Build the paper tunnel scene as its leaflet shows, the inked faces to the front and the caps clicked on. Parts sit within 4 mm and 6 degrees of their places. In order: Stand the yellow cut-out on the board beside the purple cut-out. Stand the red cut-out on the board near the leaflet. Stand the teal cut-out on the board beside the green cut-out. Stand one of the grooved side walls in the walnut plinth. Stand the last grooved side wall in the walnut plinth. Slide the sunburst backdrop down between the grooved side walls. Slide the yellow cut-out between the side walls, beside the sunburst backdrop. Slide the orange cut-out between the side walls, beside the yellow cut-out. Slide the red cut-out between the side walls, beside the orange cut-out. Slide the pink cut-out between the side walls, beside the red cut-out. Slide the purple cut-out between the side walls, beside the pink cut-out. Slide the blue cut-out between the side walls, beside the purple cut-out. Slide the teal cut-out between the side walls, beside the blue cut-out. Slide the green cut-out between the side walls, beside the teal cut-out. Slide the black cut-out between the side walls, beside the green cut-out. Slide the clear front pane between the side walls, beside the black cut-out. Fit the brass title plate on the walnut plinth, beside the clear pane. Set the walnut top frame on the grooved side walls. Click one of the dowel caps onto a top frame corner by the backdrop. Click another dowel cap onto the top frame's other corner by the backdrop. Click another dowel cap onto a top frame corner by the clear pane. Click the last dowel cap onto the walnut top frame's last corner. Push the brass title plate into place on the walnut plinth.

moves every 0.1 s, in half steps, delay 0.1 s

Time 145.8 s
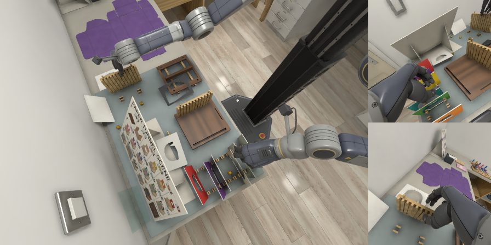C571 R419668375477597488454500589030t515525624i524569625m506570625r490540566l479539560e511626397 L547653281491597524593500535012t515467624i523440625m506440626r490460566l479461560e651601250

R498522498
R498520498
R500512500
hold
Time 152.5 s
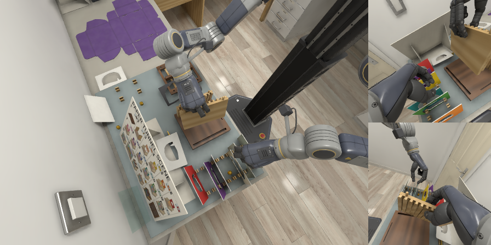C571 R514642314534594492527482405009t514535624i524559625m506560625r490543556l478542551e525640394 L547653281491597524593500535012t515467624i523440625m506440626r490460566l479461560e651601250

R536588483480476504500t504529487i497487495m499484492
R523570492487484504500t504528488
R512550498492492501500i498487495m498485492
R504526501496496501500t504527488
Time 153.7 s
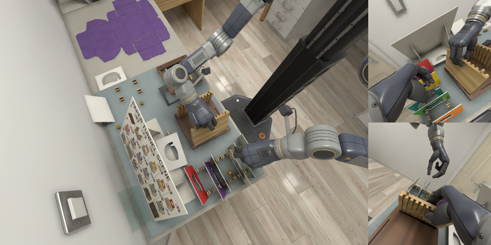C571 R522665309534593484546469417010t514535624i523559625m505560625r490543556l478542551e534648396 L547653281491597524593500535012t515467624i523440625m506440626r490460566l479461560e651601250

hold
Rt504531486i497485494
Rt504530487
R501500504500504498500t504529487i497486494m501484492
R499504504499508496500t504528487
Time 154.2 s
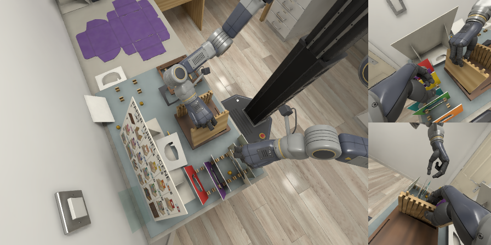C571 R521665309534593484546469417010t514535624i524559625m504560625r490543556l478542551e534648396 L547653281491597524593500535012t515467624i523440625m506440626r490460566l479461560e651601250

R499506504499508496500t504528488
Ri497487495m499485493
R501498504498502498500t504527488i497488495
hold
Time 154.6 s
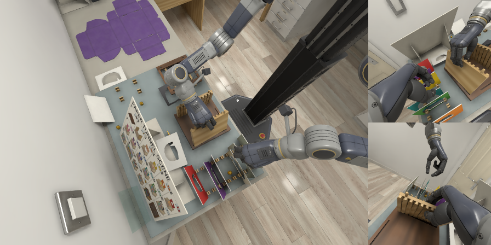C571 R521667309535592482541468415010t514534624i524559625m507560625r490543556l478542551e535649397 L547653281491597524593500535012t515467624i523440625m506440626r490460566l479461560e651601250

hold
R500502502500506502500t504526489
R501506504501512504500
R503504506500510502500
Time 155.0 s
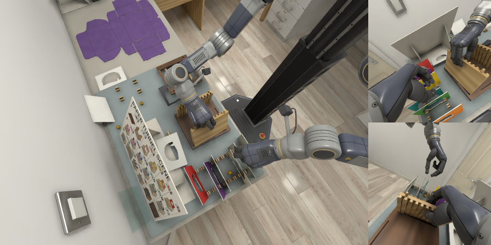C571 R521667309535592481539467414010t514535624i524559625m508560626r490543556l478542551e536649397 L547653281491597524593500535012t515467624i523440625m506440626r490460566l479461560e651601250

R503502506
hold
R501500506
R501500504502500498500
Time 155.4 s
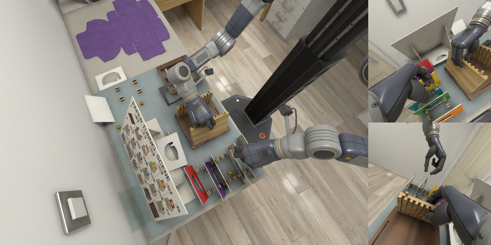C571 R521668310533592480535468412010t514535624i524559625m508560626r490543556l478542551e538651399 L547653281491597524593500535012t515467624i523440625m506440626r490460566l479461560e651601250

R500500500504500497500t505526489
R498500498504500497500
R498500498504500497500
hold
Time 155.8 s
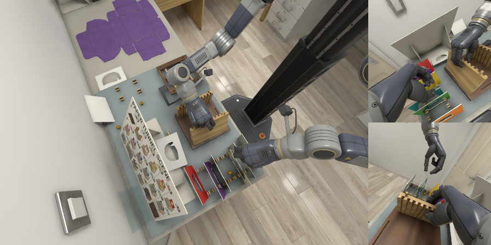C571 R521668310535592482535469412010t514534624i524559625m508560626r490543556l478542551e537650398 L547653281491597524593500535012t515467624i523440625m506440626r490460566l479461560e651601250

hold
hold
R505498495507500505500
R508496486514500508500
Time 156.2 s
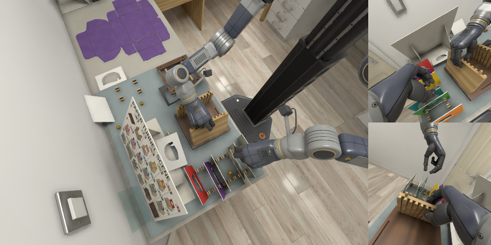C571 R521669309536592483535470411010t514534624i524559625m508560626r490543556l478542551e537650398 L547653281491597524593500535012t515467624i523440625m506440626r490460566l479461560e651601250

R509496484518500509500t506527489m497484492
R509496484518500509500
R509496484516500509500
R509498484516500509500
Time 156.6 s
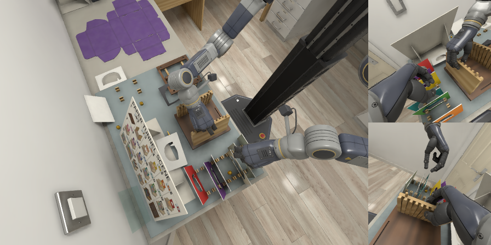C571 R522669306530595494537483408010t514534624i524559625m506560626r490543556l478542551e534647394 L547653281491597524593500535012t515467624i523440625m506440626r490460566l479461560e651601250

R510502486516500509500t507528487
R512506486516502509500
R506506491
R502506500t507531486i497486494m500482490
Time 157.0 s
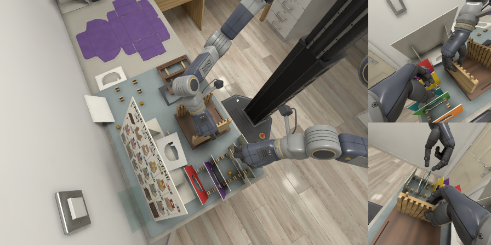C571 R524669303523597506537497407010t514535624i524559625m505560626r490543556l478542551e531644389 L547653281491597524593500536012t515467624i523440625m506440626r490460566l479461560e651601250

R501506504t507532485i497485494m500481490
R501508504
R501504504500500500500i498486494
Rt505531486i498487495
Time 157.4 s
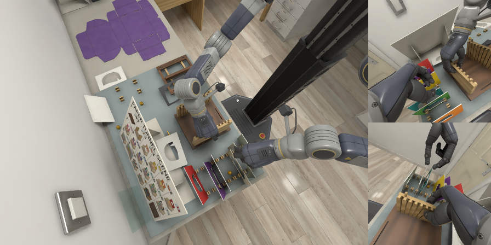C571 R524672302523597507537498407010t515534624i523558625m511559625r490543556l478542551e531644389 L547653281491597524593500535012t515467624i523440625m506440626r490460566l479461560e651601250

Rt505529487i498488495m494483491
Rt505528488i498489496
R500500502t504521492i499492497m497487494
Rt502507498i500497499m503494498
